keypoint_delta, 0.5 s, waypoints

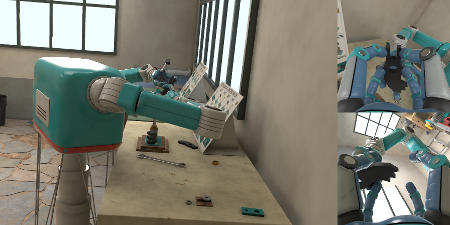R -9 319 1622, -53 -1 85, -80 -33 -50, 66, tips 0 -40 123, 39 0 123, 0 40 123, -39 0 123. L 29 260 1663, 53 2 -84, -20 -97 -15, 36, tips 0 20 122, 22 0 122, 0 -29 122, -27 0 122. Base. Camera 549, 2 23 97, 100 -8 0

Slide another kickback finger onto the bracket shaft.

R498499503497499497505503502t500504500i496500500m500496500r504500500 L500500500503514502497485497t500485492i477500488m500524490r525500488 B500500500
